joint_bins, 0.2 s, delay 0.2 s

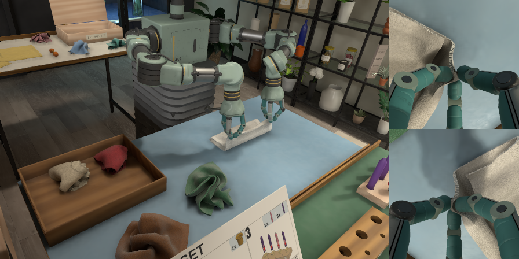R joints 94 26 -96 94 -127 98 100, 560 -101 76, 18 0 -98, -48 87 -9, 5, tips 0 -11 145, 8 5 143, -9 5 144. L joints 94 30 -95 96 -127 98 97, 560 130 76, 18 0 -98, 50 86 9, 5, tips 0 12 145, 9 -5 143, -9 -4 144. Torso joints 285. Base. Camera 1205 -825 712, -65 54 -54, 61 79 6

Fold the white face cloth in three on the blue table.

127 134 126 151 112 127 148 0 128 128 128 128 128 128 128 128 128 127 133 127 149 115 128 145 0 128 128 128 128 128 128 128 128 128 128 128 128 128
